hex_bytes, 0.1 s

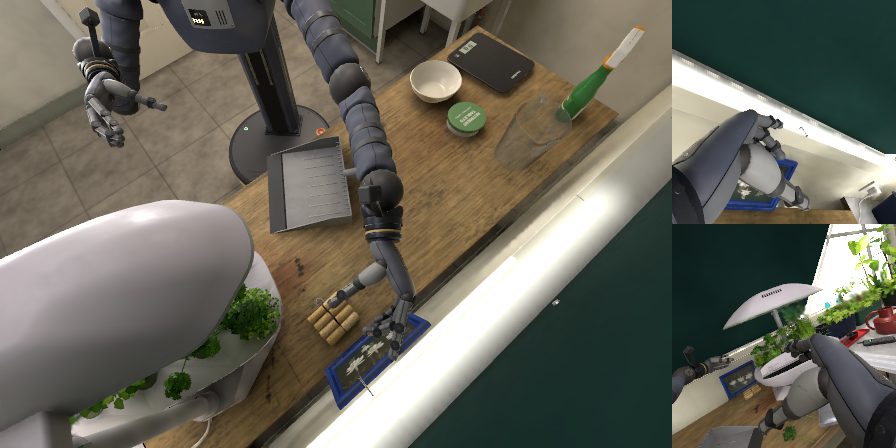R -426 456 426, 84 34 -43, -29 -38 -88, 96, tips 15 -12 123, 21 106 124, 4 106 125, -13 107 122, -28 104 102. L 13 493 28, -58 30 -75, -78 7 63, 77, tips 15 12 123, 21 -106 124, 4 -54 125, -12 -55 121, -28 -57 109. Camera 1470, -6 93 37, 100 6 0

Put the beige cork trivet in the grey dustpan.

8008008008008008000008008008008008008008008008008008008008008008007C97F27CE7A88B277330A800800800800800800800800800800800800800800800
